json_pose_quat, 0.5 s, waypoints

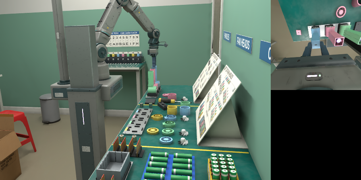R 434 -302 993, 0 0 -100, -100 1 0, 30. Base. Camera -1434 -548 1285, 95 20 -24, 20 -98 -4
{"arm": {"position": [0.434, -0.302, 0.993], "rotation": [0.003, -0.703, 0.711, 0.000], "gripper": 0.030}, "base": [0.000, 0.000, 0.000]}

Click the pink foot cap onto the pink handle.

{"arm": {"position": [0.438, -0.303, 1.006], "gripper": 0.046}}
